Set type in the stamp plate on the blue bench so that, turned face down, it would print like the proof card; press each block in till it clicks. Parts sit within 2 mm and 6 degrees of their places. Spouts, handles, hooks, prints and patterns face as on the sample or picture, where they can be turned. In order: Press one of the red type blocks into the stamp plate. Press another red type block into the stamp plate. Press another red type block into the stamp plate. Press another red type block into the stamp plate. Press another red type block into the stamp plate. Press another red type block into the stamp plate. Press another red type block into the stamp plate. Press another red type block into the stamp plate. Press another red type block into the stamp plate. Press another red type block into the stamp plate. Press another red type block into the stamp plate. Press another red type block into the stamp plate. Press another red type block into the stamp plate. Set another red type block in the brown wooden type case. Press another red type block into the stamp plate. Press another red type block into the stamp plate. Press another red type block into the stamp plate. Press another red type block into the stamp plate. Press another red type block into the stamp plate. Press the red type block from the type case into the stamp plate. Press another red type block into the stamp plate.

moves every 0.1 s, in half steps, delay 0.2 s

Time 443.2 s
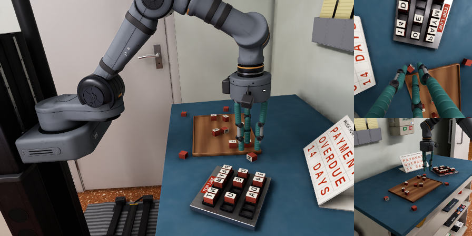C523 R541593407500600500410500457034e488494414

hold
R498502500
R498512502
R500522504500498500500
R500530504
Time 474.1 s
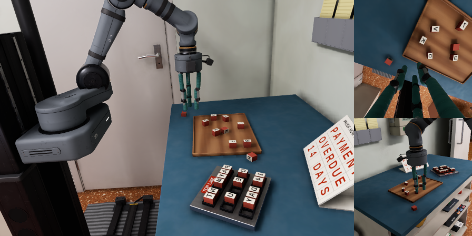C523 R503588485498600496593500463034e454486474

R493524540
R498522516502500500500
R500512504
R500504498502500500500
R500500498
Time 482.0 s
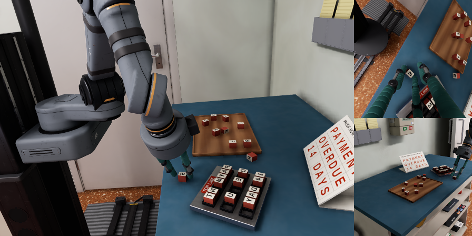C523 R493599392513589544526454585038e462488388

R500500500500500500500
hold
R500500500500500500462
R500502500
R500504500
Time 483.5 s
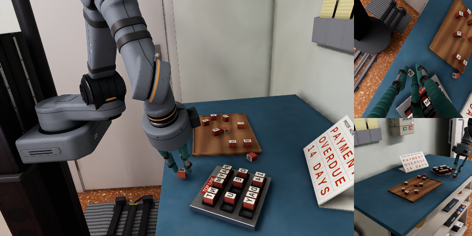C523 R493596392512591540527458587025e461486394

R526470476494556528500
R531482471489568532500
R533488469487574532500
R533494467485578530500
R533496465484578526500
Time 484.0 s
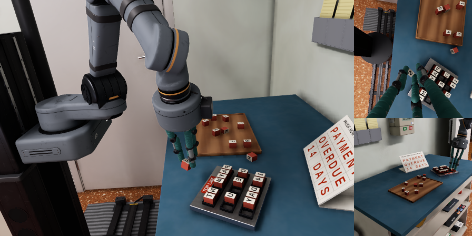C523 R499587386507596529572475565025e461483401

R533498463484580522500
R531498463482580520500
R529498462480580518500
R529496462478580516500
R527496462478580512500
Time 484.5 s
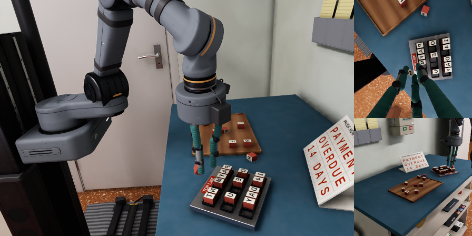C523 R508586376499599511600501499025e469487403

R527496462476580508500
R525496462476580506500
R525494464474580504500
R525494466472580500500
R523494466472578498500
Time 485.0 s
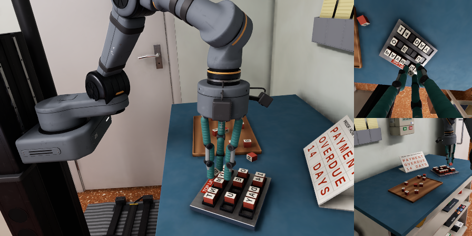C523 R515585366492599493571501430025e476492405

R523494466470578495500
R523496468470578491500
R523500470468576489500
R520504472468574487500
R520514474470566485500
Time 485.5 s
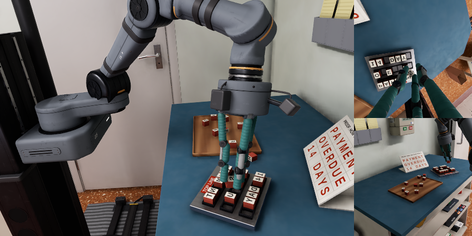C523 R522583357484596475505476403025e484499407

R518524478474554486500
R510528486482534492500
R504526494492514496500
R502516498
hold
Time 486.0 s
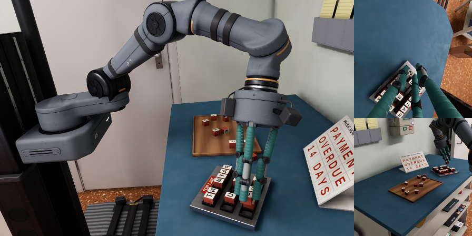C523 R526588352479591463458458420025e492508408

R500500502500500500500
hold
hold
R498508500500504500500
R498514500500506500500
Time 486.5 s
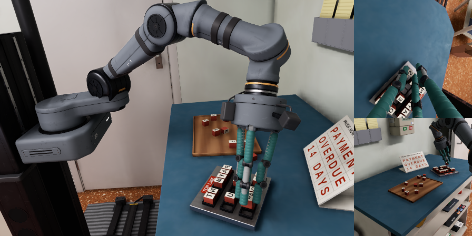C523 R526589351479591463457458421025e492509408

R498518500500504500500
R500518500
R500516500
R500512500
R500506500
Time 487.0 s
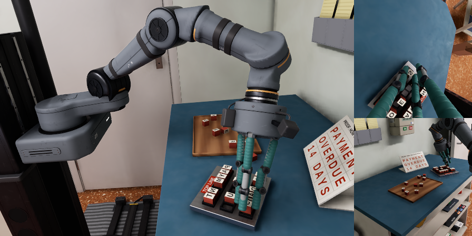C523 R526594352478591463454458422025e493511407

hold
hold
hold
R498510500
R498520498
R498522498
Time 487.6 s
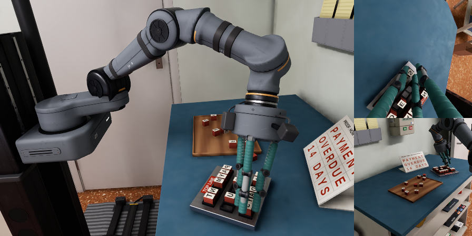C523 R526595351478590463454457422025e493511407

R496526496
hold
hold
hold
R498516498
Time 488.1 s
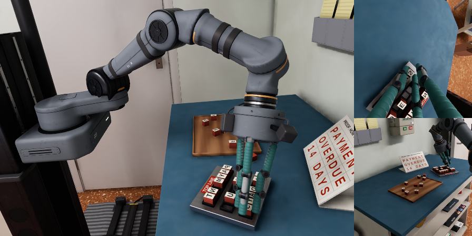C523 R526595351479590463454457422025e493512407

R498508500
R500502500
R500498502
hold
hold
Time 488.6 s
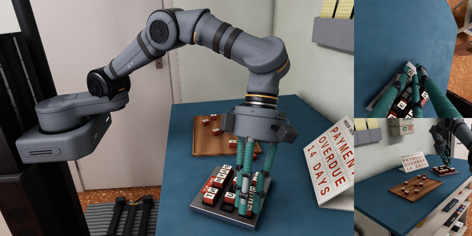C523 R526595351479590463454457422025e493512407

hold
hold
hold
R500496502
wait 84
R500496502500502500510
R500496502500502500508
hold
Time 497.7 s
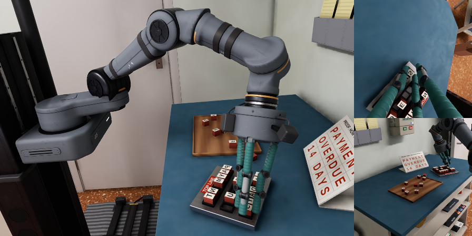C523 R526595351479590463454457422025e493512407

hold
R498502498
R498490498
R498474500
R500460512502496500500
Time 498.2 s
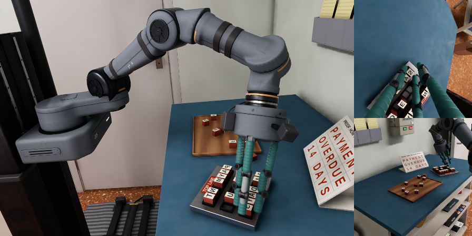C523 R526595351478590463454457422034e493512407

R502454528506490502500
R505462554512476504500
R507480580518458504500
R506492598520444504500
R508498606522438502500
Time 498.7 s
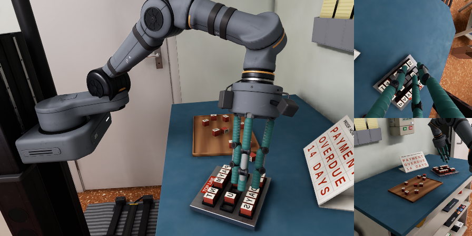C523 R527585360482592466466462414034e490505411

R510502608524434502500
R508504606522432500500
R508504606518432498500
R508502610516432496500
R508500610514432494500
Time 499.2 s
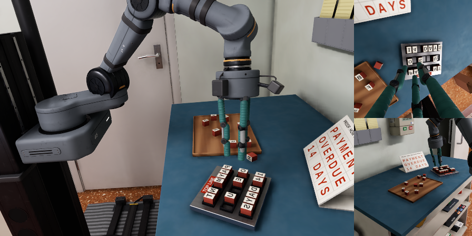C523 R529585389497598479525480405034e481494426

R510500610512430492500
R508502610510430490500
R506502612508430488500
R506500614506430486500
R506500614504430484500
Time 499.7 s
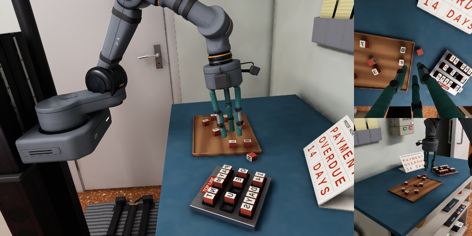C523 R531586420514599493578485439034e472487439

R506500612500430482500
R504500612498432480500e469492541
R502500614496432480500
R502500614494434478500
R504504604494446480500
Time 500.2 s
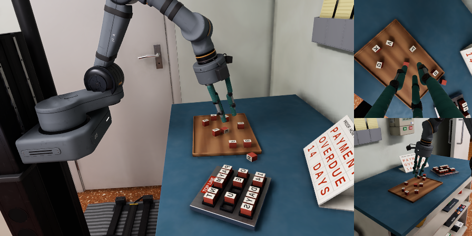C523 R532586451530595508595470499034e463483450

R506510592494462484500
R509518568498476490500
R511524538500490496500
R510518512
R504506504
